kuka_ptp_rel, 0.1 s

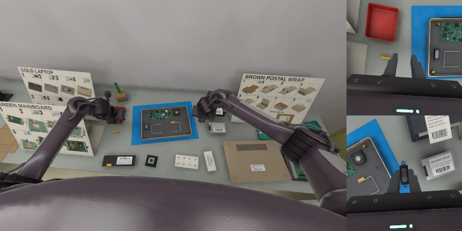R joints 48 26 -71 76 -57 -49 -54, 553 -111 119, 34 -6 -94, -17 -98 0, 17. L joints 3 39 -9 95 -60 -52 -99, 491 330 139, 34 3 -94, 10 -99 0, 28. Torso joints 917. Base. Camera 124 8 813, 52 5 -85, 9 -100 0

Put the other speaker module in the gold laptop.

R: PTP_REL {A1 0.68, A2 -2.20, A3 -2.10, A4 -2.68, A5 2.45, A6 2.04, A7 -4.34}
R: GRIP(0.5)
